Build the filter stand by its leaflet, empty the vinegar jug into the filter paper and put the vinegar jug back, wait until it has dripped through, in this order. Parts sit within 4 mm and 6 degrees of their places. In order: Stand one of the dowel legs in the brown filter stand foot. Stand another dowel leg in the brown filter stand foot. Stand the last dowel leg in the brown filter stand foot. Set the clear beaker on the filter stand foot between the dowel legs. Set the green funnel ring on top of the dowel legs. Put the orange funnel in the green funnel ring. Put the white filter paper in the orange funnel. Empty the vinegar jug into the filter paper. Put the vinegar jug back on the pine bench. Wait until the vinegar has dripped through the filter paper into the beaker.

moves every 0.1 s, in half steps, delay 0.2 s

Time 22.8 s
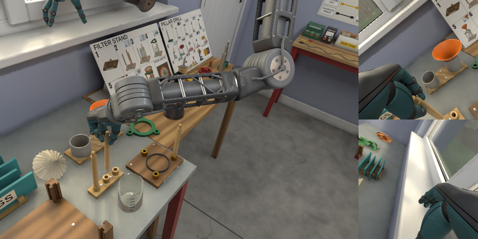C539 R410589479499600500418500443096t515488623i521606624m504606625r487607622e468582565 L466629381500600498582498442009t515465624i524441625m506442625r490457556e564572397

L565504576501478503500e594504544
L566504575502478501500e590498544
L563506573502480501500e582496547
L555508566500482500500
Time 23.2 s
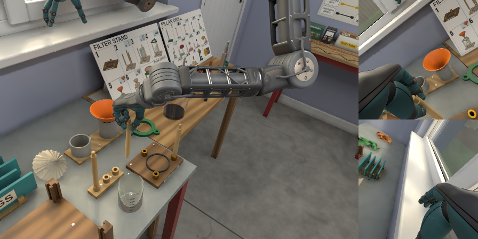C539 R410589479500600500418500443096t515488623i521606624m504606625r487607622e468582565 L479629396499600498590500456008t515465624i524441625m506442625r490457556e584573404

L541514550500486500500
L521520525
L505520507
L500512500
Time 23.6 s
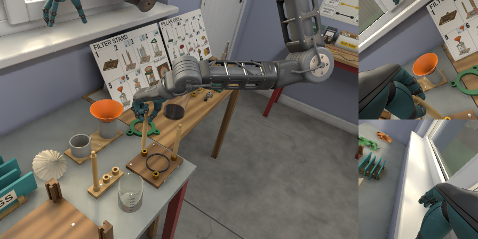C539 R411589479500600500418500443096t515488623i521606624m504606625r487607622e467582565 L490631409499600498594500466008t515465624i524441625m506442625r490457556e599572414

hold
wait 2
L500502500
L503506504
L504508505
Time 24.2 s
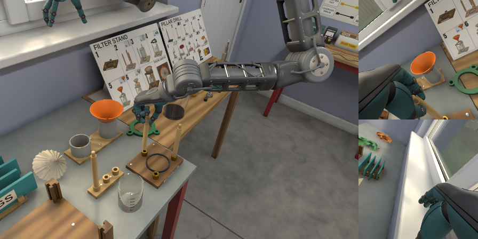C539 R410589479499600500418500443096t515488623i521606624m504606625r487607622e467582565 L490633409499600498594500466008t515465624i524441625m506442625r490457556e599572415

L503510504
L502512501
L500512500
L500510500
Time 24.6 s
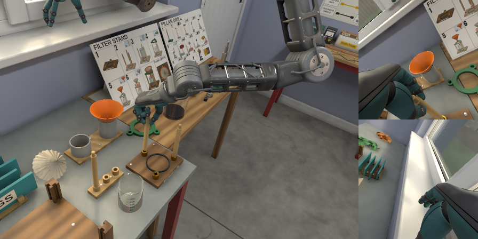C539 R411589479499600500418500443096t515488623i521606624m504606625r487607622e467582565 L491635410499600498594500466008t515465624i524441625m506442625r490457556e599572415

L498510499502500501500
L497510496503500499500
L498510495i499507498m501503499
L497508496503500499500
